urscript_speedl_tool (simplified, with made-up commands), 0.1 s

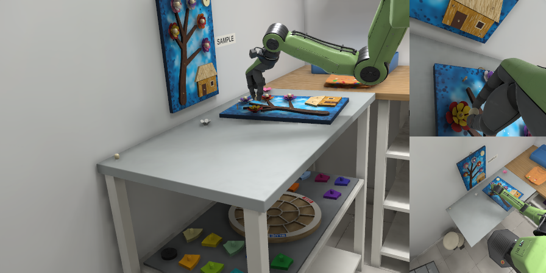R 145 309 1292, 0 100 0, -42 0 91, 3, tips 15 32 124, 16 57 125, 6 43 71, -10 40 63. Base. Camera 379, -3 32 95, 100 10 0

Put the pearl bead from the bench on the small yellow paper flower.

speedl(in_tool([0.001, 0.005, 0.003, 0.00, 0.01, 0.04]), a=5)
rq_move(254)
set_thumb([0.000, 0.000, 0.000])
set_index([0.000, 0.000, 0.000])
set_middle([0.000, 0.000, 0.000])
set_ring([0.000, 0.000, 0.000])
set_base([0.000, 0.000, 0.00])
